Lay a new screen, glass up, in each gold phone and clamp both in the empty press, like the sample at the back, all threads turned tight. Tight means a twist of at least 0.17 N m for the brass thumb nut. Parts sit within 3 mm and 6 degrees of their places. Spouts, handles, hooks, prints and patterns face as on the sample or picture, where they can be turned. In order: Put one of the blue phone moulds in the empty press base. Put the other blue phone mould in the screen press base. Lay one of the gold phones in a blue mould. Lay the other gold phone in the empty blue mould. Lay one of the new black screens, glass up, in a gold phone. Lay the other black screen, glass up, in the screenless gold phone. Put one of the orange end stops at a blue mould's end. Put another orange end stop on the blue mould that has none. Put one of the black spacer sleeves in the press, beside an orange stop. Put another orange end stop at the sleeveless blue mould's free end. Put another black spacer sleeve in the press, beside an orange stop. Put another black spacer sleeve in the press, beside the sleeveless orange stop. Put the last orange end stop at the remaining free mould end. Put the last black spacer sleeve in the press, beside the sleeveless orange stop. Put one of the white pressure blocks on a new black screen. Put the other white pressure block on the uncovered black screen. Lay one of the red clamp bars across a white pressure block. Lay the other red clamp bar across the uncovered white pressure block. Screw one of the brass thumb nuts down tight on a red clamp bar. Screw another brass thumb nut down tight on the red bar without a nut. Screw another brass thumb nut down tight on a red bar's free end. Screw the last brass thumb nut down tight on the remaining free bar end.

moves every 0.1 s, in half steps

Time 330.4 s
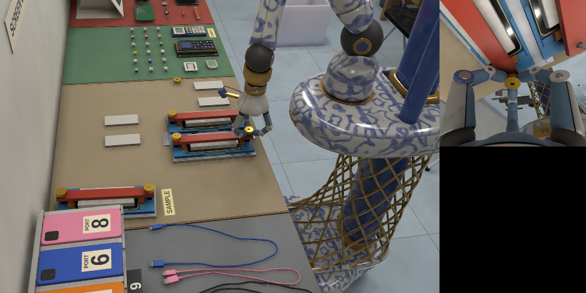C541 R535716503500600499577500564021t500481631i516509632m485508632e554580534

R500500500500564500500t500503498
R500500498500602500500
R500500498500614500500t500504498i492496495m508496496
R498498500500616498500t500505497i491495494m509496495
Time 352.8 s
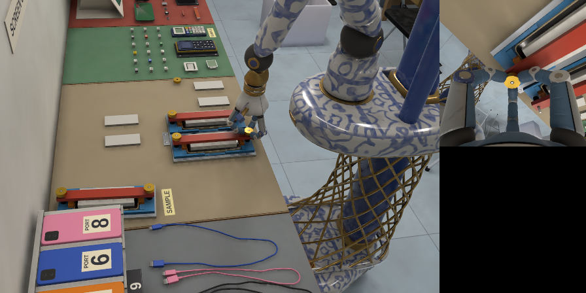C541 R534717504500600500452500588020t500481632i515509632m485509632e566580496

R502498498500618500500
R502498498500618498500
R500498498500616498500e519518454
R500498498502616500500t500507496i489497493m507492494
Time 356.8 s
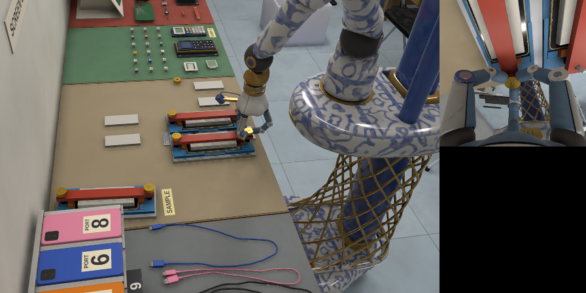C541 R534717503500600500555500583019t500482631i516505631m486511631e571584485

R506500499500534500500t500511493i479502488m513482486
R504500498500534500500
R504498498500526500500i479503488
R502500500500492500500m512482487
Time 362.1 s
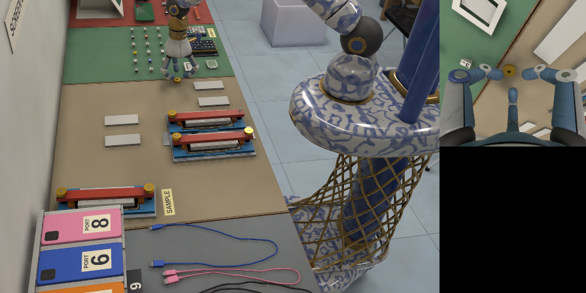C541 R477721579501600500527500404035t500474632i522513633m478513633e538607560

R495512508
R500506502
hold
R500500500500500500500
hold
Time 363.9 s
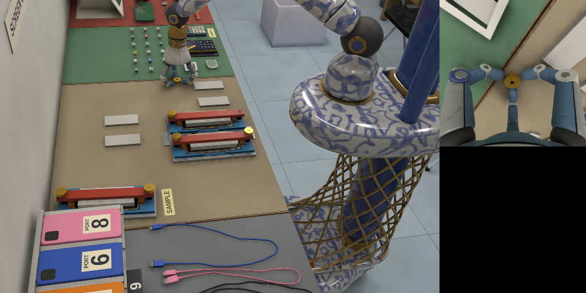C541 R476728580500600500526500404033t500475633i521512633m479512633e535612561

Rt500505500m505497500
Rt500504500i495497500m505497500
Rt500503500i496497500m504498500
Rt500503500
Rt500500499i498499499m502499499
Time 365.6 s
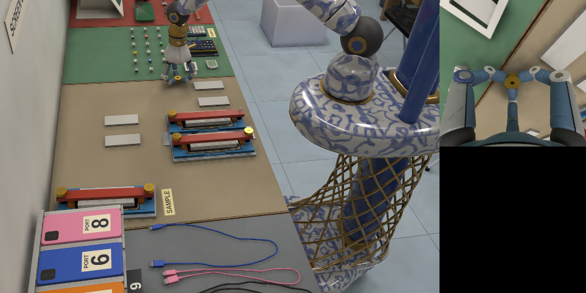C541 R477726580500600500526500404020t500481631i516509632m485508632e536610561

R531476467
R549474449
R563474436500496500500
R569476433500474498500
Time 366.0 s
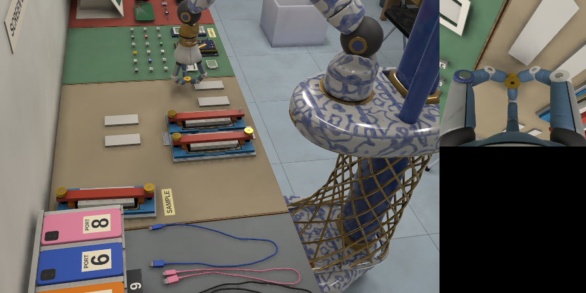C541 R487721569499600501528501404020t500481631i516509632m485508632e541598556

R572478429498450498500
R572478427498438498500
R572476429500434498500
R572478427500434498500
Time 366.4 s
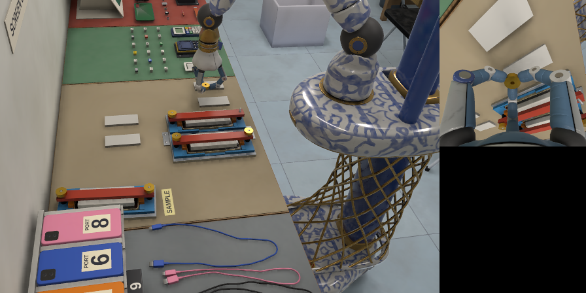C541 R503716554500600501565501424020t500481631i516509632m485508632e551586551

R572478427498434498500t500505498i491496494m507496496
R572478429498434498500
R572480429498434498500
R567484430500438498500
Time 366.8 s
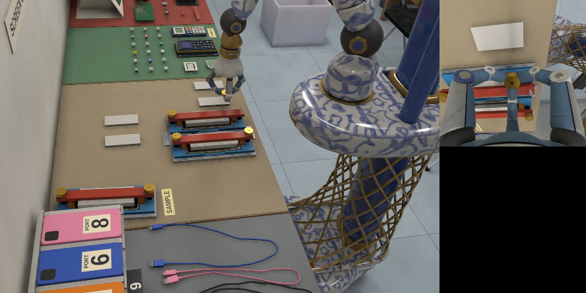C541 R519711539500600500593500464020t500480632i515509632m485508632e560578545

R558488440500444498500
R540500458498462498500
R522510478498480500500
R509510491498492500500
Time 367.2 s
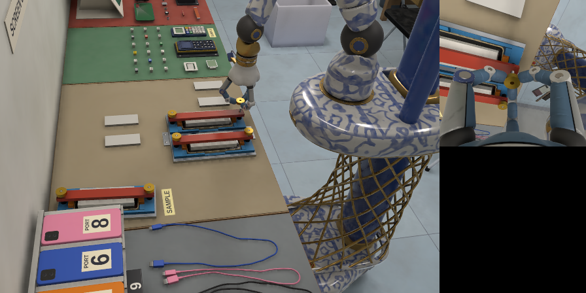C541 R529711529500600500600500494020t500480632i515509631m485508632e563575541

R502504496
hold
hold
R500500500
R500504500t500505497i493495495
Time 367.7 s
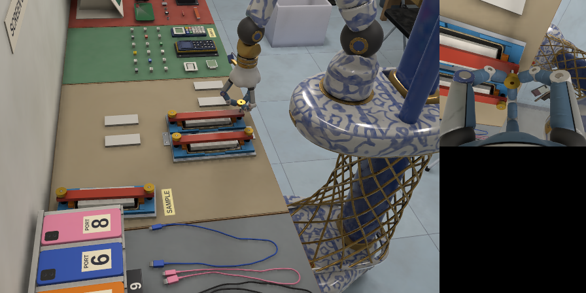C541 R529711529500600500600500495020t500480632i515509631m485508632e563575541

R500508502
R500510502
R500508500
R500506500
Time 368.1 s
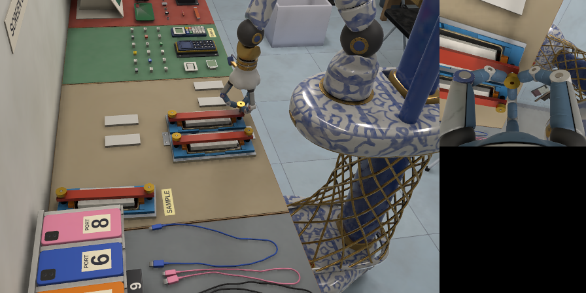C541 R529713529500600500600500494020t500480632i516509631m485508632e561576541

R500506500
R500506500
R500504500
R500506500
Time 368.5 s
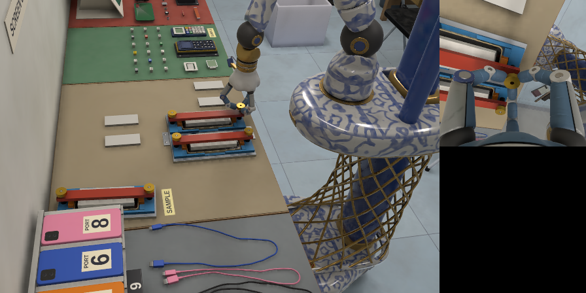C541 R529715529500600500600500495020t500480632i516509631m485508632e560577541

R500508500
R500506500
R500504500
hold
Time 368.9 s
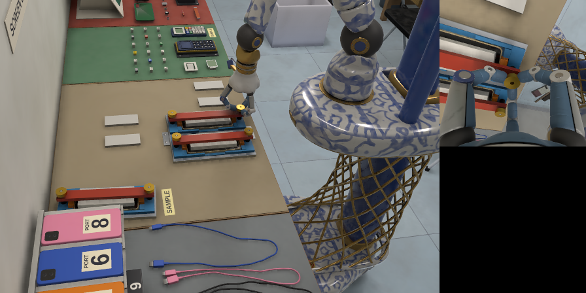C541 R529716529500600500600500494020t500481632i515509631m485508632e558578541

hold
R498500502500546498500t500506497i492494495m509496495
R498500502500594498500i491494494m510496494e495498469
R498502500500610500500m510495494
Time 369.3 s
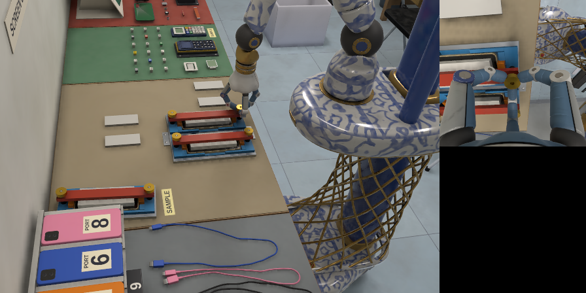C541 R529716529501600500587499451020t500481632i516508631m485508632e558578538

R498500502500612500500
R498500502500610500500
R498502502500612500500
R500500502500610500500
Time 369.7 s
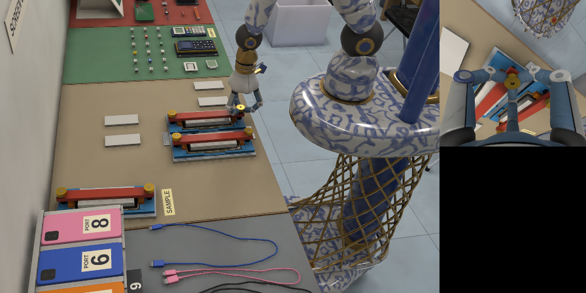C541 R529716529500600500522500402020t500481631i516509631m485508632e558577531

R500500502500608500500
R500500502500610500500
R500500502500612498500
R500502502500610498500e497504468
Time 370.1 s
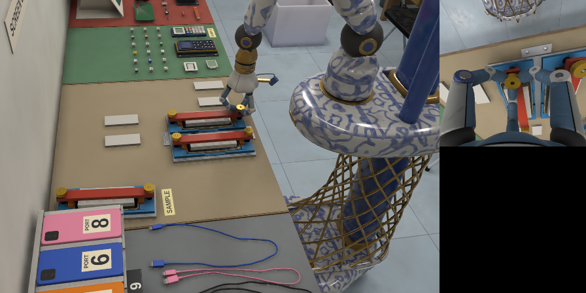C541 R528716529501600500441500419020t500481631i516508631m485508632e557577526

R502500502500608500500
R502500502500608500500
R502502502500608500500
R502500500500610500500
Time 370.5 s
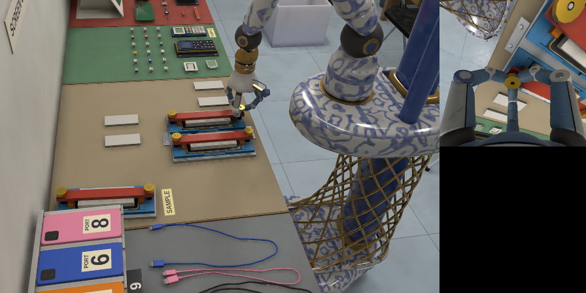C541 R529716529501600500401501490020t500481632i516508632m485508632e557578519

R502500500500610500500e498508462
R502500500500610500500
R502500500500608500500
R502502500500608500500
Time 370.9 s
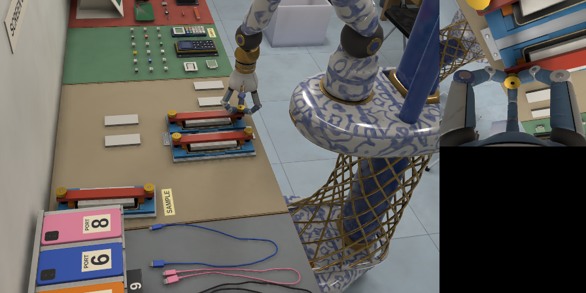C541 R529716530500600500426501568020t500481632i516508632m486508632e557580511

R500500500500608500500
R500500498500608500500
R500502498500610498500
R500500498502610498500e501520452
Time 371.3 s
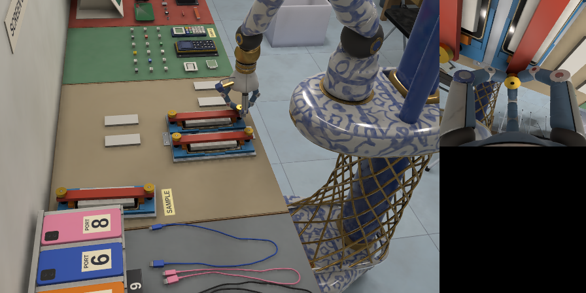C541 R529716530501600499501501600020t500481632i516508631m485508632e557582504

R500500498502610500500
R500502500500610500500
R498500500500610500500e498524456
R498500500502610498500
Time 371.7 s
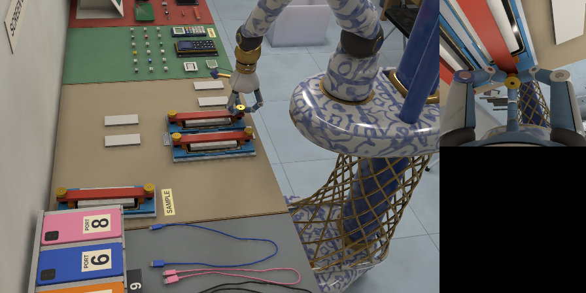C541 R529716529500600500575500566020t500481632i516508631m485508632e557586494

R498502500502610498500t500505497i492497496m507496496
R498502500500608500500t500501499i497499499m502499499
R498500500500600500500t500499500i501500500m500500499
R498500500500560500500t500498500m499500500
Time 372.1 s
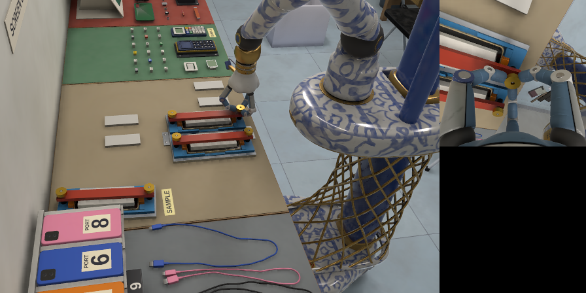C541 R529716529500600500600500495022t500480632i517509632m484509632e558591487

R500500502500508500500t500498500i502500499m499500499
R500500502500452500500t500497500i502500500m498501500
R500500502500410500500t500496500i504502500m497502500e500486520
R502498502500388500500t500497500
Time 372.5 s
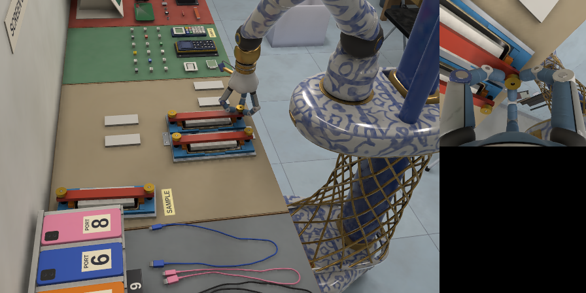C541 R529716529500600500596500528027t500477632i519510632m482510632e557590489

R502496500500384500500m497502500
R500498500500384500500m498502500
R500500502500382500500t500500501i500501501
R500500502500382500500i500501501
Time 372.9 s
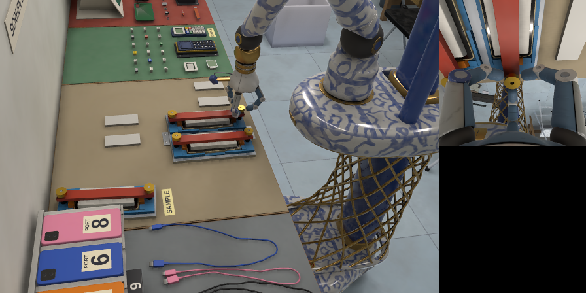C541 R529716530501600500528500596033t500475632i521512632m479512632e558585498

R500498500500382500500t500500501
R500498500498382500500e500484538
R500500502498382500500m499500500
R498500500500384500500
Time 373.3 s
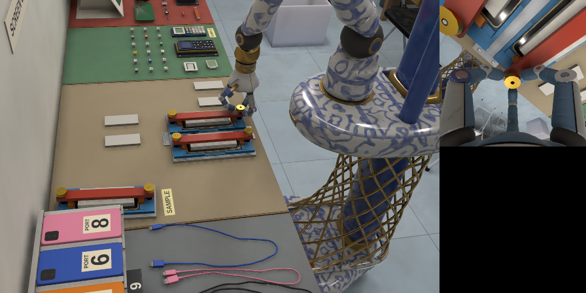C541 R529716530501600500442500582033t500475633i521512633m479512632e558581507

R498500500500384500500
R500500500498382500500
R500500500498384500500
R500498500500384500500
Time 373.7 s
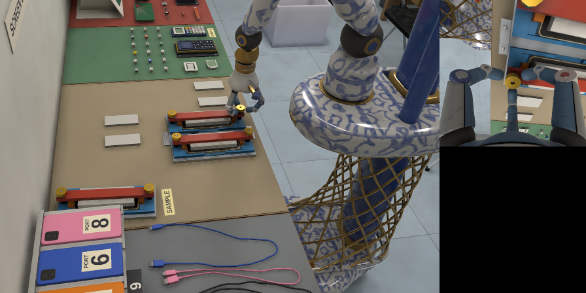C541 R529716529501600500400501506034t500475633i521512633m478512632e558579516

R500498500500386500500
R500500500500384500500
R498500500500382500500
R500500498500384500500e499498526
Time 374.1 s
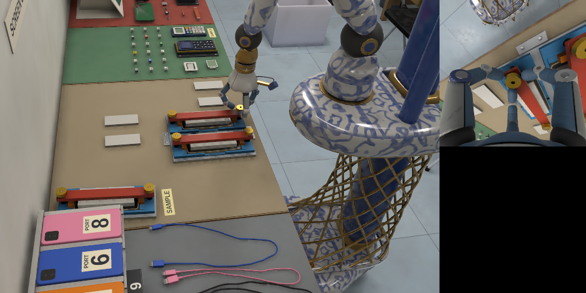C541 R528716529500600500433501426034t500475633i521512633m478512632e558577523

R500500498498384500500
R500500500500384500500
R500500500500384500500
R502500498500384500500
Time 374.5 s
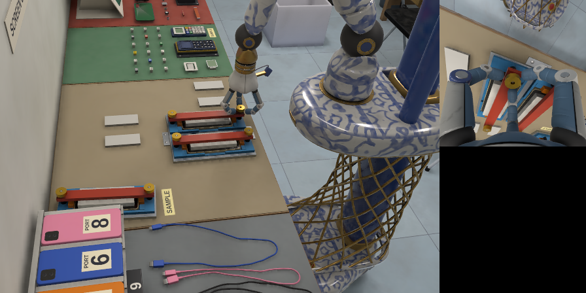C541 R529716529501600500517500401034t500475633i521512633m478512632e558577529

R502500500500384500500
R502500500500384500500e502502524
R500500500500386500500
R500500500500386500500
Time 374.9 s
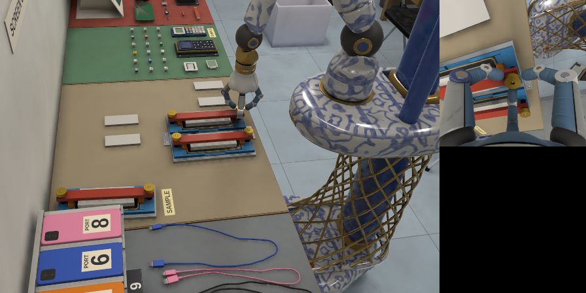C541 R529716529501600500587500451034t500475633i521512633m478512632e558577535

R502502502500384500500t500503500i497499500m502499500
R504504502498384500500t500505500i495498500m504498500
R502502500498392500500t500505500i495497500e500512556
R500500500500434500500t500504500i496497500m504498500
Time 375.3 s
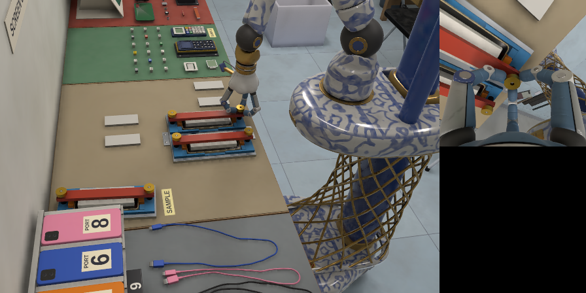C541 R529717529501600500595499530025t500479633i517510633m481510632e558579545

R498500502500478500500t500499500i496497500m504498501e500504518
Ri500499500m504498501
R500500500m504498500
Rt500503498i496497497m503498497
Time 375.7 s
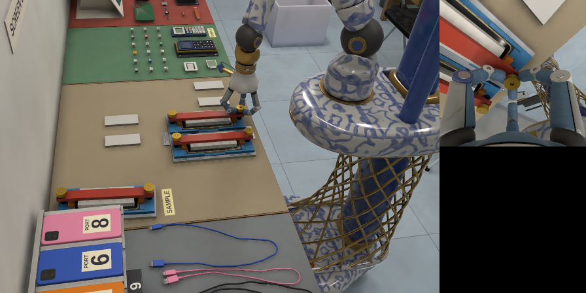C541 R529716529501600500594499534024t500478633i517510633m484509633e558580547

Rt500506497i492495495m506497495
R500500500500508500500t500507496i490494493m508496493
R500500500500550500500t500505498i492495495m507496496
R498498498500594500500
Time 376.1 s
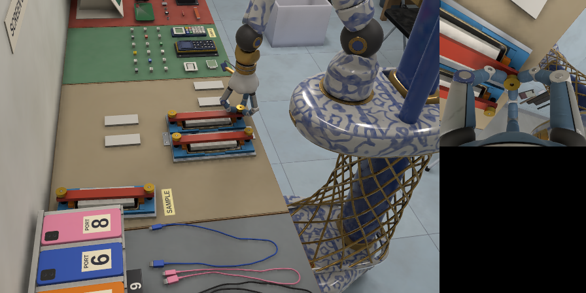C541 R529717529501600500598499518020t500481632i515509632m485509632e558579546

R498498498500612500500t500505498m506496496
R498500500500618500500t500506497i491495494m507495495
R498500500502618500500t500506496i489494493m508494494
R498498500502616500500t500507496m509494494
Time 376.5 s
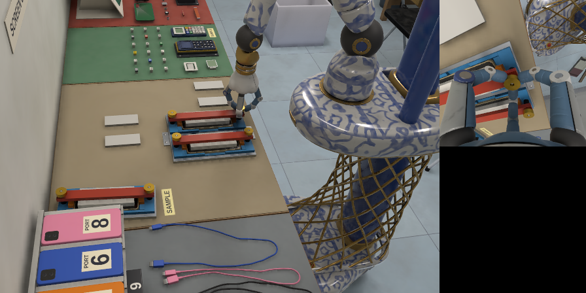C541 R529717529500600500569500427020t500481632i515509632m485509632e557578538

R498498500500616500500
R498498502500616500500
R498498502500616500500
R498498502500616500500
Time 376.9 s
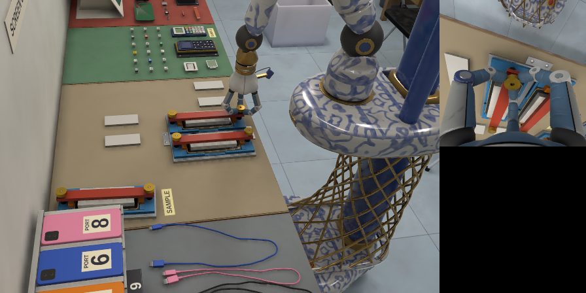C541 R529717529500600500486500401020t500481632i515509632m486510632e557578532

R500498502500616500500
R500498502500616498500
R500498502498616498500
R500500502500618500500
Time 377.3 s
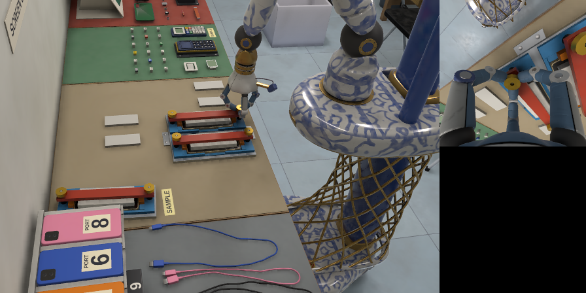C541 R529717529501600500414501449020t500481632i516509632m486509632e557578526

R500498502500616500500e500502464
R502498502500616500500m507493494
R502498502500616500500
R502498502500618500500
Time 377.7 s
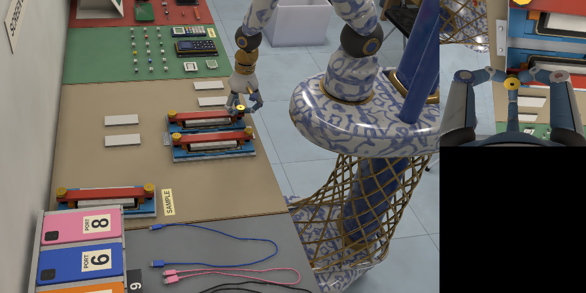C541 R529717529501600500406501535020t500481632i515509632m486509632e557579518

R502498502500616500500
R502498500500614500500
R502498500500616500500
R502498500500616498500
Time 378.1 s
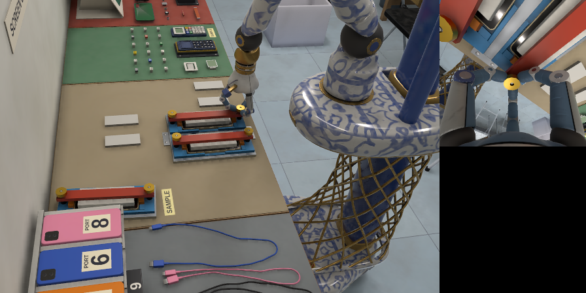C541 R529717530500600500458501591020t500481632i515509632m485509632e557580511

R502498500500618498500
R502498498502616500500
R502498498502616500500e503518452
R502498498500616500500
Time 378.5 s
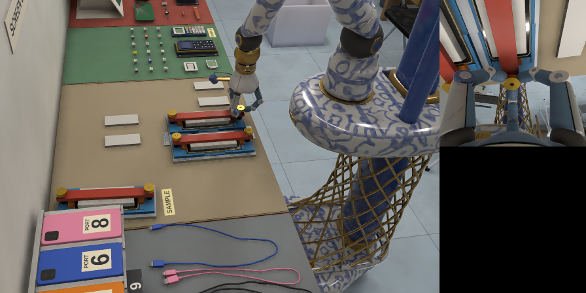C541 R529717530501600500555500583020t500481632i515509632m485509632e557583501

R500498498500616500500
R500498498500616500500t500505497i492496495m506495496
R500498498502616498500t500502499i497498499m502498499
R498498498500608498500t500499500i501500500m499500500e502526456
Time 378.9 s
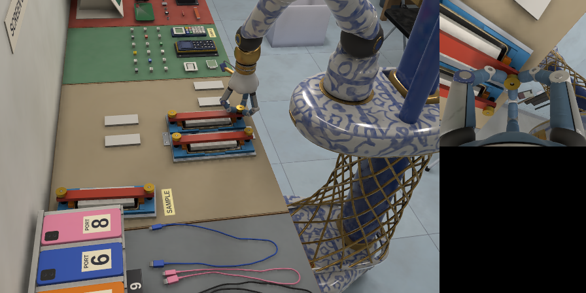C541 R529717529501600500598499521020t500481632i515510633m485509632e557588493

R498498500500566500500t500499500
R500500500500512500500t500498500i501501499m498500499
R500500500500452500500t500497500i501501499m498501499
R500498500500408500500t500495500i504503499m495503500
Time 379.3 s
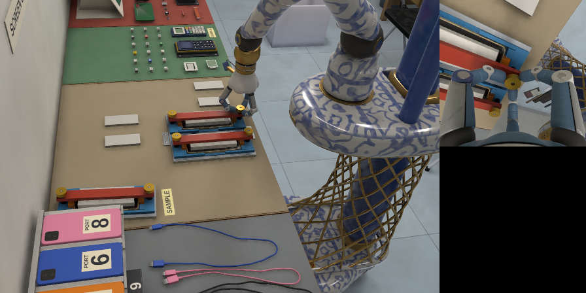C541 R529717529501600499600500508025t500479632i517511633m483510632e557589491

R502496502500388500500i505502499
R502496502500384500500t500498500
R500498502500384500500i502500500
R500498502500384502500m499500500
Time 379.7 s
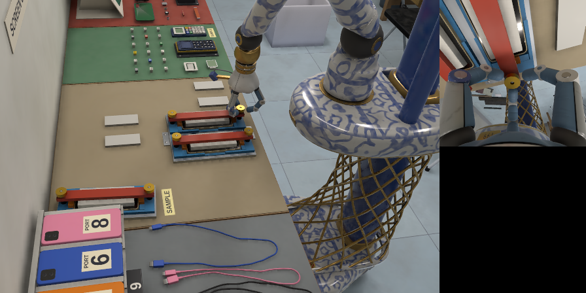C541 R529716529501600500549500587034t500475632i522513632m479513633e558584499

R500498500500382502500
R500500500500384500500e499488534
R500500500500384498500
R498500502498382500500
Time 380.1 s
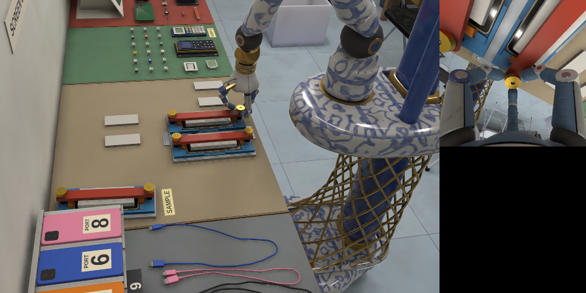C541 R529716529501600500462500592034t500475632i522513632m478512633e558580508

R498498502498384500500
R500498500500384500500
R500500498500382500500
R500500500500382500500
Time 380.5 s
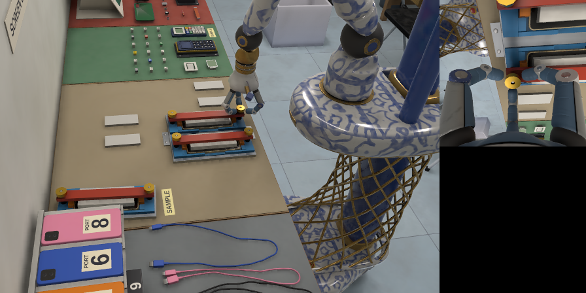C541 R529716529501600500408500538034t500475632i522513632m478512633e558578517

R498500502500384500500
R500500500498386500500
R500500498498384500500
R500498500500384500500
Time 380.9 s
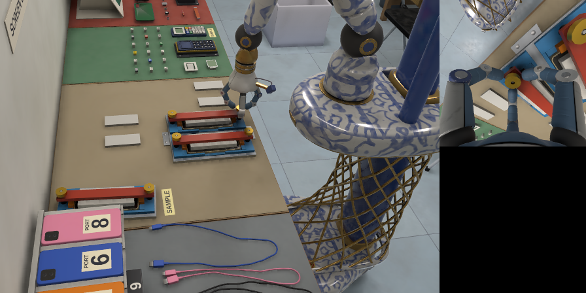C541 R529716529501600500419500442034t500475632i522513632m478512633e558577525

R500498500500386500500
R500500498500384500500
R500500500500384500500e500500520
R500500500500384500500
